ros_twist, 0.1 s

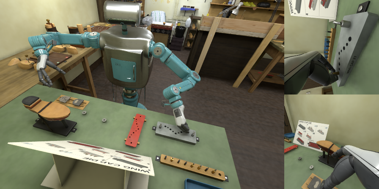R 492 -264 1045, -5 57 -82, 100 9 0, 96, tips 15 -12 123, 21 106 124, 4 106 125. L 507 501 892, 2 67 -74, -99 -7 -9, 2, tips 15 -34 124, 16 -57 126, 7 -44 63. Base. Camera 953 332 1478, -73 -16 -66, -26 97 6

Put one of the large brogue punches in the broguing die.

right_twist: {linear: {x: 0.000, y: 0.000, z: 0.000}, angular: {x: 0.00, y: 0.00, z: 0.00}}
right_gripper: {position: 0.096}
right_thumb: {thumb_x: 0.000, thumb_y: 0.000, thumb_z: 0.000}
right_index: {index_x: 0.000, index_y: 0.000, index_z: 0.000}
right_middle: {middle_x: 0.000, middle_y: 0.000, middle_z: 0.000}
left_twist: {linear: {x: 0.004, y: 0.004, z: 0.092}, angular: {x: 0.00, y: 0.00, z: 0.00}}
left_gripper: {position: 0.006}
left_thumb: {thumb_x: 0.000, thumb_y: 0.020, thumb_z: 0.001}
left_index: {index_x: -0.005, index_y: -0.024, index_z: 0.001}
left_middle: {middle_x: 0.000, middle_y: 0.003, middle_z: 0.011}
cmd_vel: {linear: {x: 0.000, y: 0.000}, angular: {z: 0.00}}
